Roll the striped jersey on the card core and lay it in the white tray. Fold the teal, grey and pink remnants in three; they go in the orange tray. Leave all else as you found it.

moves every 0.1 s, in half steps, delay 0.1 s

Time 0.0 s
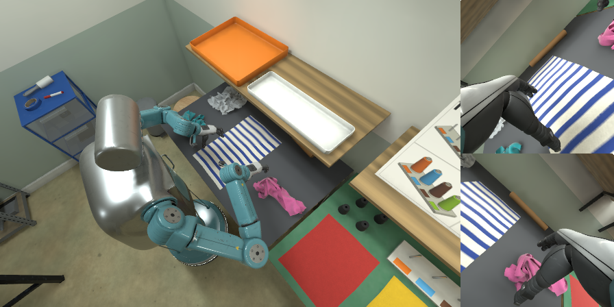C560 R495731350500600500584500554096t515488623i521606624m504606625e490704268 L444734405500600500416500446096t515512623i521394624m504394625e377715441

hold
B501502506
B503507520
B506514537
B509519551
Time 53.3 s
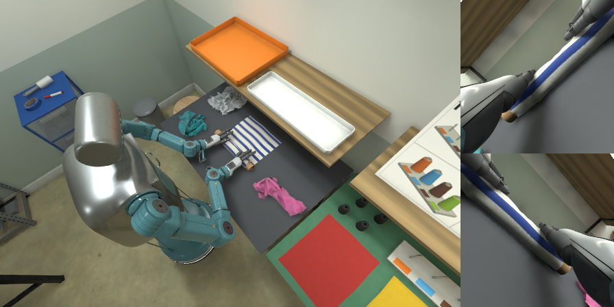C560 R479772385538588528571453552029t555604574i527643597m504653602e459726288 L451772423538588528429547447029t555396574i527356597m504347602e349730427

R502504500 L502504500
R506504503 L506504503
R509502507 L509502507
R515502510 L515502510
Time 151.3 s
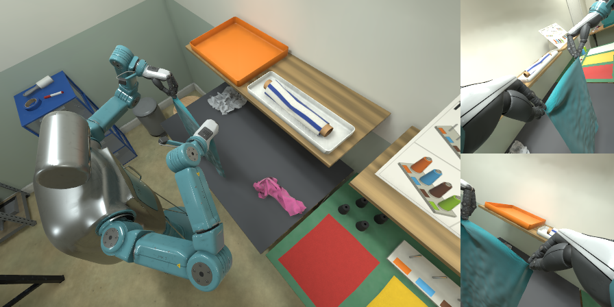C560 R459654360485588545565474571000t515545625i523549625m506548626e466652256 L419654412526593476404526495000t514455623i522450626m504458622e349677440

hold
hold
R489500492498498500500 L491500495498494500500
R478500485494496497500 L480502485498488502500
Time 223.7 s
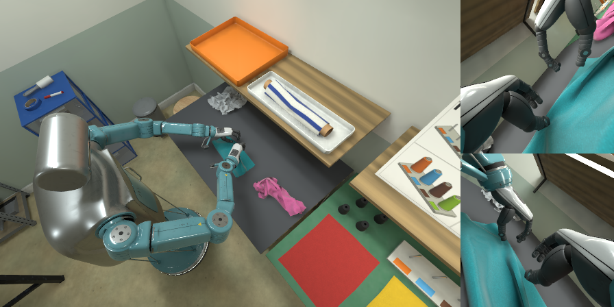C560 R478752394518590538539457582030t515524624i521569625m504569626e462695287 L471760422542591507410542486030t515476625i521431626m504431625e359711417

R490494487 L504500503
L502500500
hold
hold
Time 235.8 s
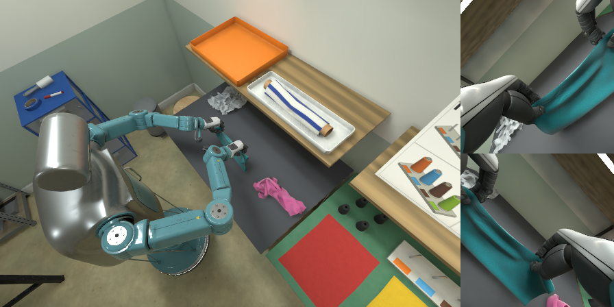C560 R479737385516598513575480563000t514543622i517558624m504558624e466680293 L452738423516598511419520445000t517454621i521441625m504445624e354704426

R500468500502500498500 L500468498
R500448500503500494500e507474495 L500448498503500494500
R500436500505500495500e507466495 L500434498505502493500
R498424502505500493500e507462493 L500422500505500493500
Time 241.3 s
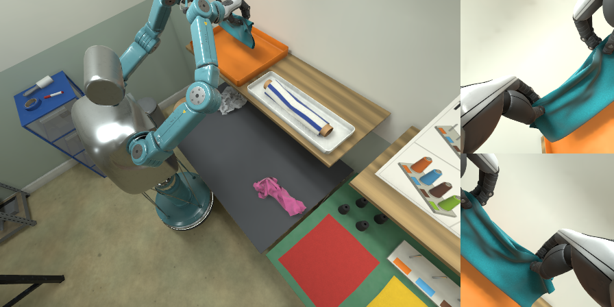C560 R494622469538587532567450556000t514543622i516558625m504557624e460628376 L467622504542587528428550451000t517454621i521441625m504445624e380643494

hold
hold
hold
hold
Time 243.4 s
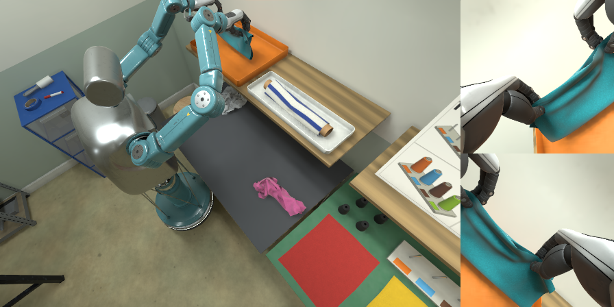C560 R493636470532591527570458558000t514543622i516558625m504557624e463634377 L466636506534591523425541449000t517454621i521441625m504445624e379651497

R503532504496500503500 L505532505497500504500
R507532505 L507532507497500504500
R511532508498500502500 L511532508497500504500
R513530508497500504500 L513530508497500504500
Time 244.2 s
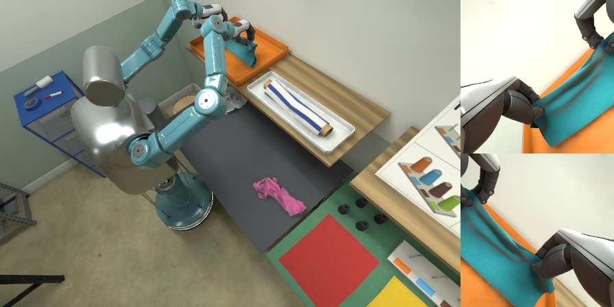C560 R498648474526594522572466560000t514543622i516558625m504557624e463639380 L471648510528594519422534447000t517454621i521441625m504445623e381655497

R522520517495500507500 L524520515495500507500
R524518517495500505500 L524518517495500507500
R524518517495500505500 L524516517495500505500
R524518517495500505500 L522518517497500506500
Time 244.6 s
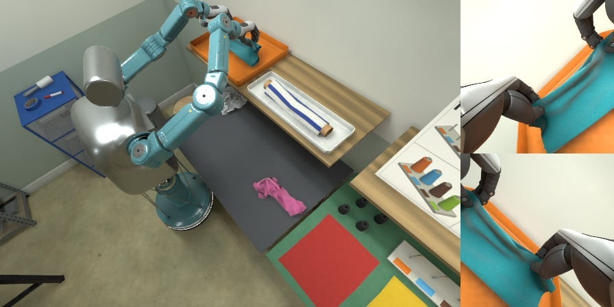C560 R503652477521596518574472562000t514543622i516558625m504557624e460640387 L476652513523596515420528446000t517454621i521441625m504445623e384653492

R524520517 L522520517
R522520515 L522518515
R522520515t505526487 L522518515500500500500
R520518515 L522520515
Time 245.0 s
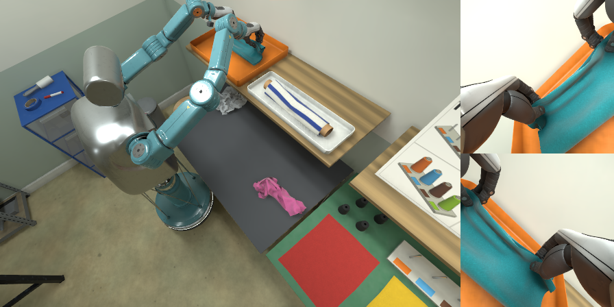C560 R507656481520597517574474562000t514543622i516558625m504557624e456642393 L480656516521597515420526446000t517454621i521441625m504445623e387651488

R520518515 L520520517
R520518515 L518518515
R518518515 L517516512
R513514510 L515514508
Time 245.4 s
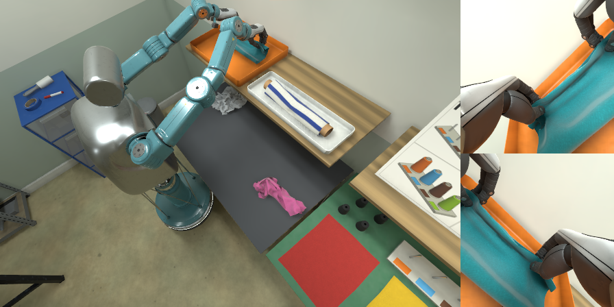C560 R512660484520597517574474562000t514543622i516558625m504557624e450643400 L484660519521597514420526446000t517454621i521441625m504445623e390649483

R507510505e445492549 L509510507
R504506503e450492540
hold
hold
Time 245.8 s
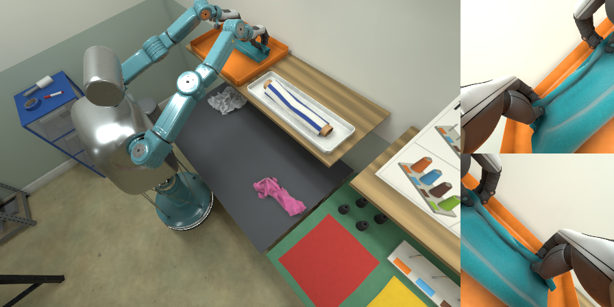C560 R512662485520597517574474562000t514543622i516558625m504557624e442642406 L485661521521597515420526446000t517454621i521441625m504445623e391647481

hold
hold
hold
hold
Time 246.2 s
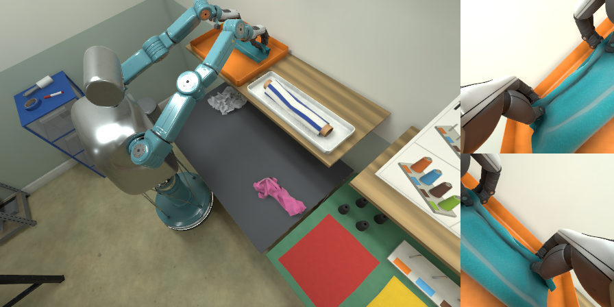C560 R513662484520597517574474562000t514543622i516558625m504557624e442642406 L485661520521597515420526446000t517454621i521441625m504445623e391648481

hold
Rt505525487e511502493 L502502500t501478489
R502500500t503515493i504486495m501497498e520504487 Lt500489494i499514494m500501499
Rt502495500i504501499m500507500e529506480 L502500500t498509501i500499499m500491501
R502502498t501480502i503513500m500514501e518506488 L502500500500500498500t498523503i500489500m500484502e496494503
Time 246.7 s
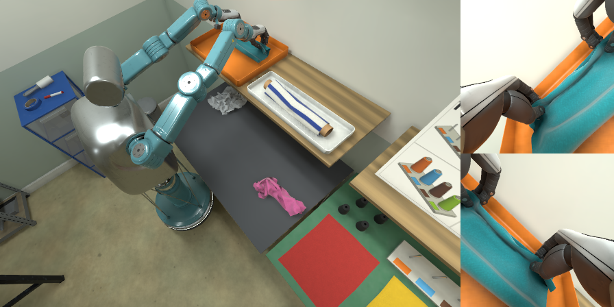C560 R513661485520596517574474562001t516542622i520558625m504559624e446642404 L486662521521597515420526446000t517455621i521441625m504443624e391647481

Rt500478502i502516501m500514501e514502488 L502500500t498526503i501486500m500484501e495496507
R498502502t499482502 Lm500490501e499498506
Rt499493500i501505500m500503500 L502502500t500508500i500495500
R502502498500500498500t500498500 Li500499500
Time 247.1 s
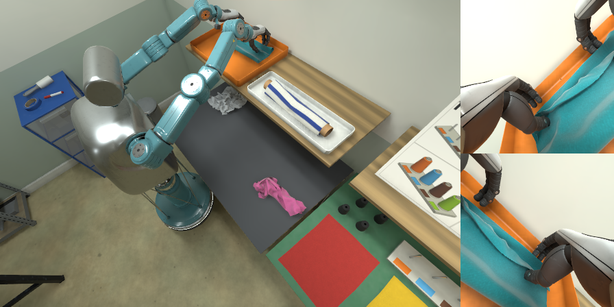C560 R513662485520596517574474562036t515522624i522573626m504573625e447643403 L486662521522596515420527446037t515479624i521427625m504427625e390647481

R502500500
hold
R502500502 L500502502500500498500
L502502502
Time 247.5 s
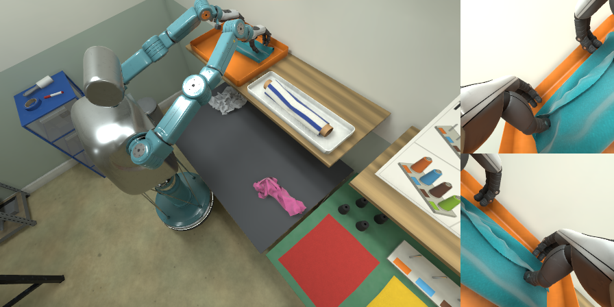C560 R513662484521596517574473562036t515521624i522573625m504572625e447643403 L486662521523596515420527446037t515479624i521427625m504427625e390647482

hold
Lt500499501
hold
Rt499500500
hold
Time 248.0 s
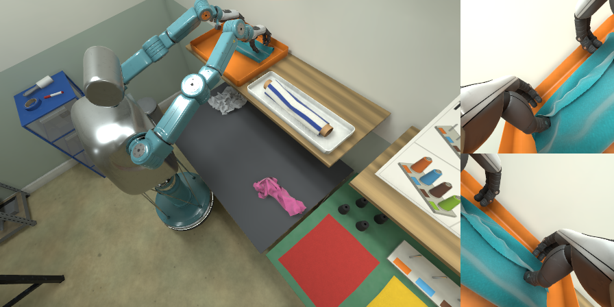C560 R513662485521596517574473562036t515521624i522573625m504572625e447643403 L486662521523596515420527446036t516478625i521427625m504427625e390647482

Lt499500500
hold
R500498502 L500500500
R502490502502500498500e500496500 L500492500502500498500
R500480502503500494500e507494493 L498482500503500496500t500501499
R498470500505500493500e522490475 L496470497505500493500t500501500e489498521
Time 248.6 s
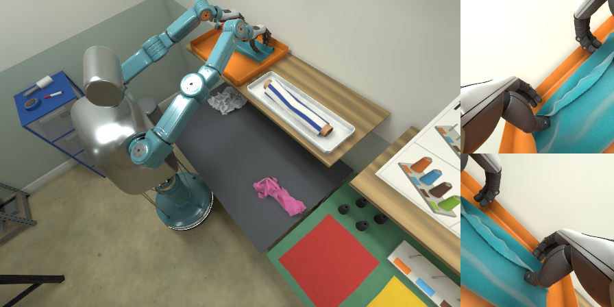C560 R513660485522596518573472562036t515521624i522573625m504572625e447642403 L486661521524596516421528446036t515478625i521427625m504427625e390647483

R496464497507500493500 L495462495507500491500e486494526
R495458495507500495500 L491458495505500493500
R489454492505500495500t501500500 L487456492503500494500
R483454490 L483454488503500496500
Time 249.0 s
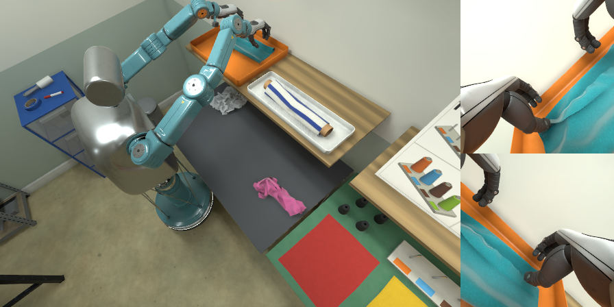C560 R513652484526594522572466560036t515521624i522573625m504572625e451639397 L485653520529594519422535447037t515479625i521427625m504427625e387646487

R480458485502500498500 L478456485
R474462482502500498500 L476462481500500498500
R474468480 L474468482500500498500
R478476483500500498500 L478476485
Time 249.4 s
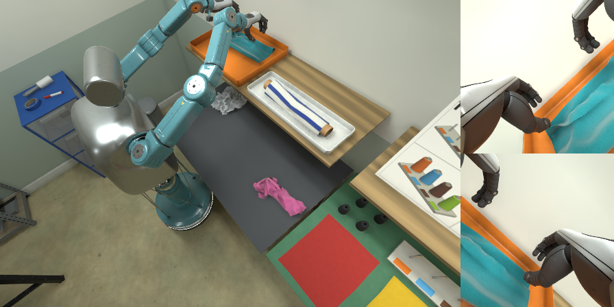C560 R508644481529593523571463559036t515521624i522573625m504572625e455635391 L481644516531593521423537448037t515479625i521427625m504427625e383644491

R483482488 L483482490502500500500
R491492493 L493490493
L498498498500500500500
R500500500
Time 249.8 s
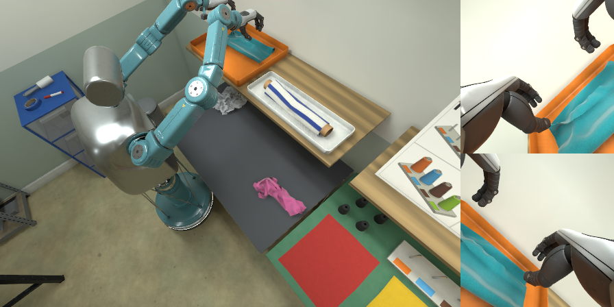C560 R505640479529593524571462559036t515521624i522573625m504572625e456634388 L478641514531593522423538448037t515479625i521427625m504427625e382643492

hold
hold
R499498494500498500500 L499502504t500497500i500504501m500503500
R500496486 L501508508500500498500t501491498i500504499m500503499
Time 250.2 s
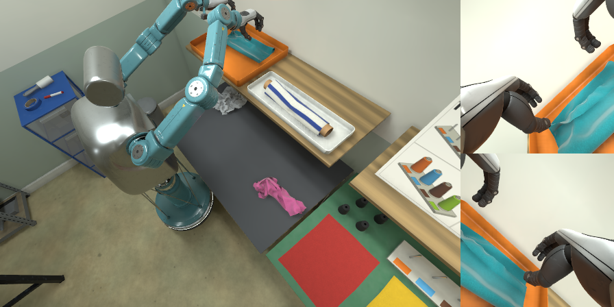C560 R505640479529593524571462560036t515521624i522573625m504572625e456634387 L478641514531593521423538448037t515479625i521427625m504427625e382644492

R501492476502496500500e516492468 L500514512503500496500t500497500i500501500m500502500
R500490472 L502518512503502496500t500495499i500504499m500502499
R499490466500496502500 L502520514503502494500t501488497i499509498m500505499
R499490462500494502500 L502522516503502494500t500498500i500501500m500501500
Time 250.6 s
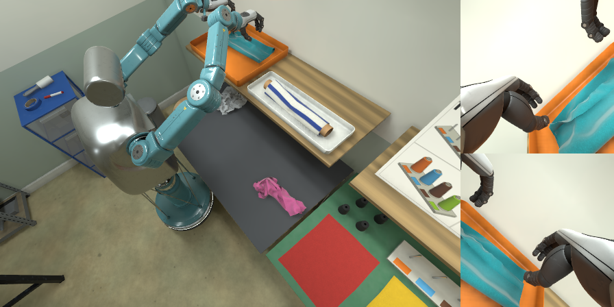C560 R505639474529592525570462561036t515521624i522573625m504572625e460633380 L478644517533592522424540449027t515473624i521432625m504431625e380647495

R499490460500494500500 L502526516503500494500t500505501i500497501
R499490460500494500500 L504526513503500494500
R501492460500494502500 L505526509503502494500
R501492460500494502500 L503526506503502494500
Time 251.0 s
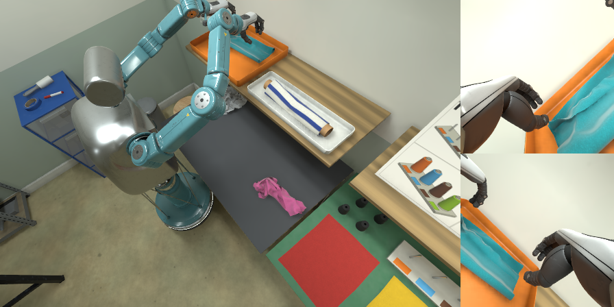C560 R505637465527592526567462564036t515521624i522573625m504572625e464633371 L479649520537590524425544450028t515474624i521431625m504431625e379653499

R502492458500494500500 L503528506503502496500
R502492458500494500500 L504528503503504496500
R502492458500494500500 L504530501503504496500e490518513
R501494460500494502500 L506530501503504496500
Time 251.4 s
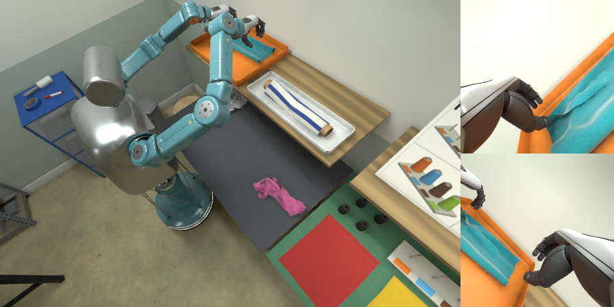C560 R506635456526592528564462567036t515521624i522573625m504572625e467634362 L480655521541588525426548453029t515475624i521431625m504431625e376658501

R501494462498494502500 L512522502503506496500
R503494462498494500500 L520514501500508498500
R503492466500496500500 L529506496500512498500
R502494470500496500500 L534502488500514500500
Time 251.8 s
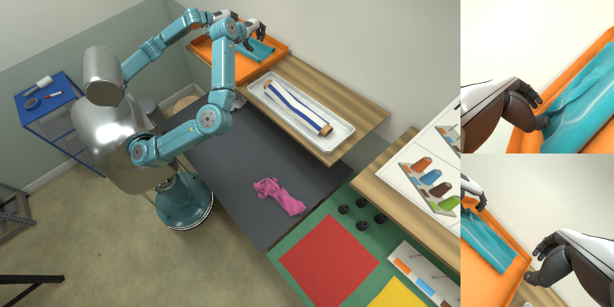C560 R506633448525593528561462570036t515521624i522573625m504572625e469635355 L483659521543587524425550457029t515475624i521431625m504431625e378659501

R503496476 L533500482500514500500
R505496480500498502500e498496482 L527500477500516500500
R504496482500498502500 L522498473500516500500
R504496482500498500500 L522498471500514498500
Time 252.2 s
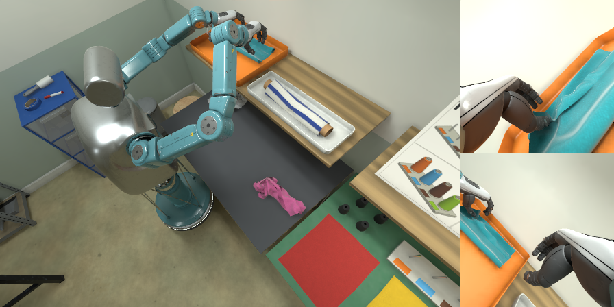C560 R507632443524593529560463571036t515521624i522573625m504572625e469635351 L490659517546587519420550466029t515475624i521431625m504431625e382658496

R504498484500498500500 L525498467500514498500
R504498486500498500500 L525502467500514500500
R503498490500498500500 L523500467500514500500
R503500492500498500500 L518500470500512500500
